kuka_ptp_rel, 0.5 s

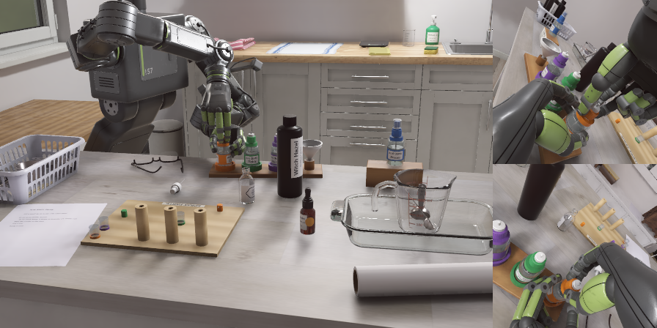R joints 111 28 -116 110 76 -95 136, 472 -168 99, 0 -1 -100, 56 -83 0, 13, tips 15 33 124, 22 59 125, 6 63 125, -10 43 56, -22 42 51. L joints 37 9 -75 104 -29 -58 148, 468 -166 64, 40 -88 -25, -91 -41 0, 32, tips 15 -23 124, 24 -70 125, 6 -71 125, -10 -43 56, -22 -42 51. Torso joints 422. Base. Camera 1344 -1300 512, -55 77 -32, 82 57 -3

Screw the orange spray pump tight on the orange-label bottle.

R: GRIP(0.0)
R: SET_index({index_x 0.7, index_y 1.3, index_z 1.0})
L: GRIP(17.2)
